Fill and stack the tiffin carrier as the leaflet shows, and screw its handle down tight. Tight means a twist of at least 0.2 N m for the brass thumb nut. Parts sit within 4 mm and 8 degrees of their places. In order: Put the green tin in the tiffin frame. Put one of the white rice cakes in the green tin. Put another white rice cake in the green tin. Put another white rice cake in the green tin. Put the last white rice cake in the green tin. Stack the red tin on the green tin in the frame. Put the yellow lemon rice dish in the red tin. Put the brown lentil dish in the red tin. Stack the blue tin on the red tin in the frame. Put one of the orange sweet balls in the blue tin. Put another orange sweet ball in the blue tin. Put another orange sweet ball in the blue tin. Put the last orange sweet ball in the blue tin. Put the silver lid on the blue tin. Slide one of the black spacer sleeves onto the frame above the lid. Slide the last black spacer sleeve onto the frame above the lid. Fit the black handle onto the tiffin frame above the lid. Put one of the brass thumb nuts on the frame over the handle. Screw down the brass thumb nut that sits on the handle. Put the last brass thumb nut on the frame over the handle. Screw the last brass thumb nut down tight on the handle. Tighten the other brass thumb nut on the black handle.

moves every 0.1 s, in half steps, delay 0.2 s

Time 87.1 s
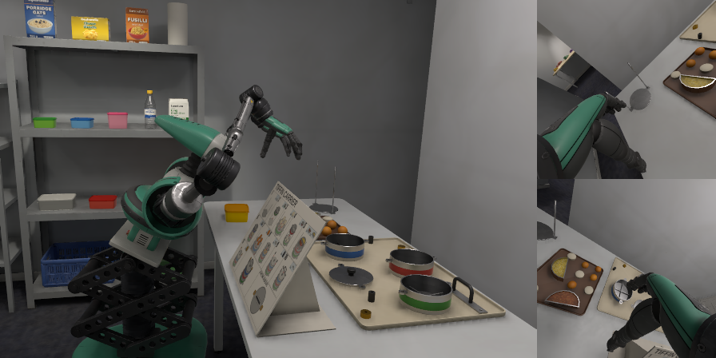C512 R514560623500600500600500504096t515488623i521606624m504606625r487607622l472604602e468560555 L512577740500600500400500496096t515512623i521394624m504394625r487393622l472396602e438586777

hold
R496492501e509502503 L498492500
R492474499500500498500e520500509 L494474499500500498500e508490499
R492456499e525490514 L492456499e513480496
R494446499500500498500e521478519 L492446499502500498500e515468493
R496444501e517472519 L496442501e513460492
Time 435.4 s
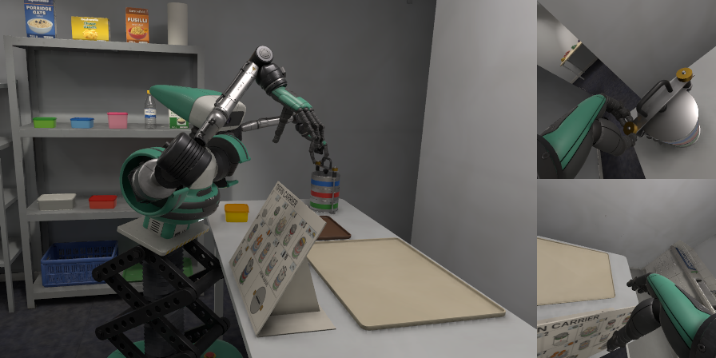C512 R521536532500600500592500460096t515488623i521606624m504606625r487607622l472604602e455543495 L564587760500600500400500493020t516471624i524436625m506436625r490460561l479461555e464553726

L500500500498478500500t499501499i500498499m500497499
L496498499500420502500i500498500m500497500
L495498497500400500500
L499500496500396498500
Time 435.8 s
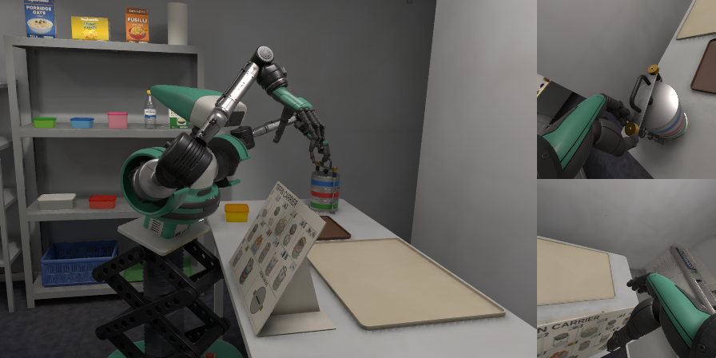C512 R521536533500600500592500460096t515488623i521606624m504606625r487607622l472604602e455543495 L564587760500600500404500527025t518474624i524434625m506434625r490460563l479461557e473558726

L502500498500396498500e475416474
L502500498500396500500t499501500r500500501l500500501
L502500498500392500500t498496500i500505500m500505500r500500503l500500502
L502500500500386498500t499501500l500500502
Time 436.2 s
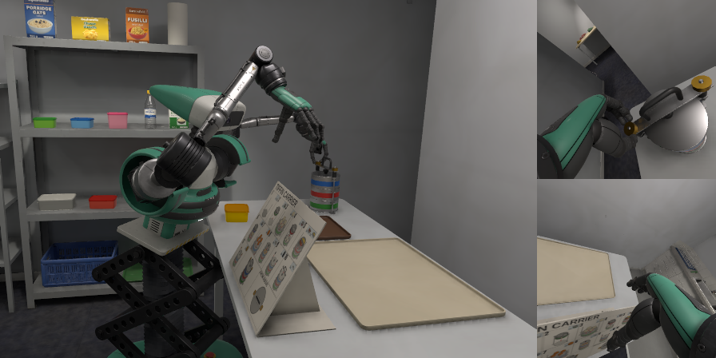C512 R521535532500600500592500460096t515488623i521606624m504606625r487607622l472604602e455543495 L564587760500600500411500454026t517473624i524433625m506432625r490460563l479461557e461545723

L502500500502434498500i500505500m500505500
L500502500500526500500t501497499i499501499m500501499
L496500501498590500500t501491499i499502499m500503499r500500498l500500499
L496500503498606500500t501487497i499504498m500505497r500500497l501500497
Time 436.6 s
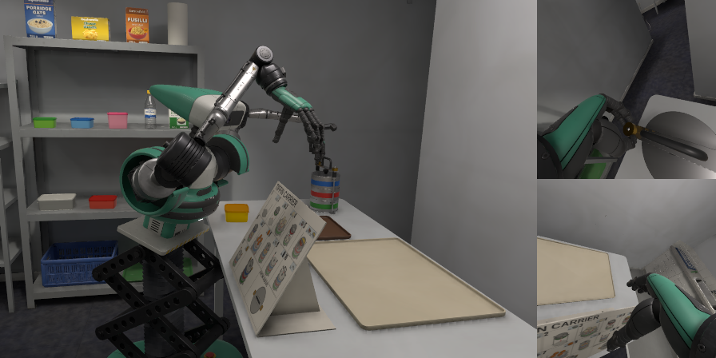C512 R521536532500600500592500460096t515488623i521606624m504606625r487607622l472604602e455543495 L564588760501600500460500408023t515474624i524437626m507435626r490460566l479461559e469533717

L498500502500602500500i499507498
L500500502500602500500t499489497i499508498m499506498r500500497l501499497
L500500502500604498500t499491498i499506499m499505499l500500498
L500498502498604498500t499496499i500502499m500502499r500500499l500501500
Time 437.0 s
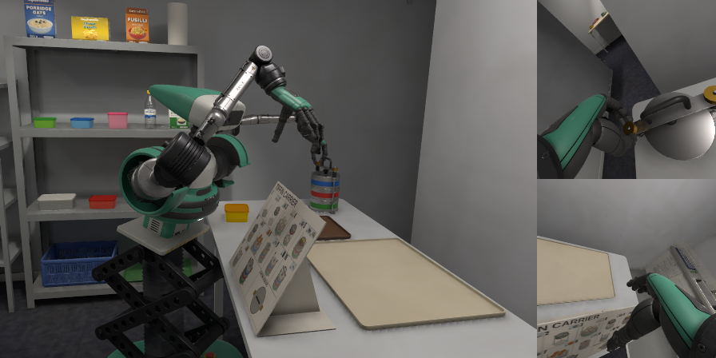C512 R520535532500600500592500460096t515488623i521606624m504606625r487607622l472604602e455543495 L564588760500600500407500463020t517471624i524436625m507436625r490460563l479461557e462549725

L501496504500602500500t500499500i500499500m501499500r500500502l500500502
L500496502500564500500t500501500i500498500m501498500r500500502
L500498498498486500500t499501500i500498500m500497500l500500501
L498498498498426500500i500499500m500498500
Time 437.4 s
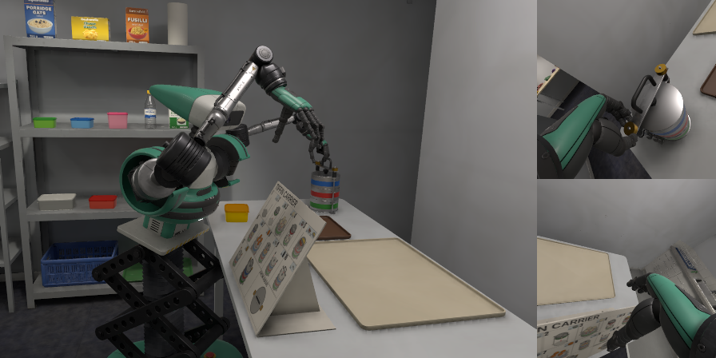C512 R521535532500600500592500460096t515488623i521606624m504606625r487607622l472604602e455543495 L564587760500600500404500528021t517472624i524435625m506436625r491460562l479461556e473558726

L496498499500402498500
L498500498500396500500
L499500496500396500500e473416472
L502500498500396498500
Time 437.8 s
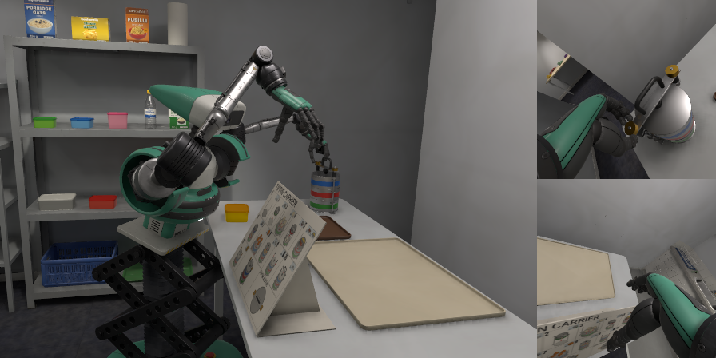C512 R520535533500600500592500460096t515488623i521606624m504606625r487607622l472604602e455543495 L563587760500600500401500483025t516473624i524434625m507434625r491460563l479461557e462550725

L504498497500394498500t499495500m500504500r500500503l500500502
L504500497500390500500
L502502500502422500500t499500500m500501500
L502502500500508500500t501496499i499502500m499501499r499500500
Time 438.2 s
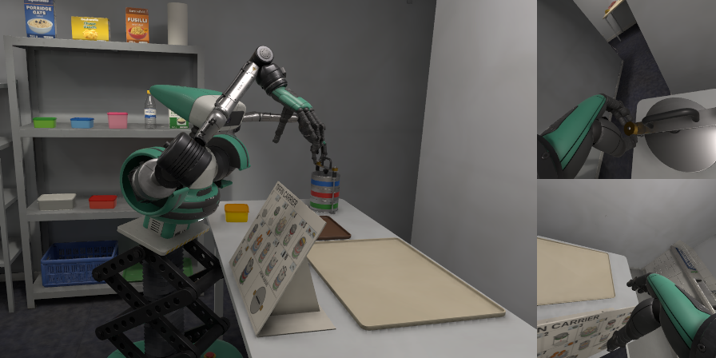C512 R521536532500600500592500460096t515488623i521606624m504606625r487607622l472604602e455543495 L563587760500600499433499425024t516472624i524434625m507434625r491460564l479461558e464536719

L498500502498582500500t502490497i499505499m499504498r500500497l500499498
L496500503498604498500t503487496i499506498m500506498r500500497l501500497
L497500505500602498500t501488496r500500497l501499497
L500500502500602500500t499488497i499505499r500500497l501499498
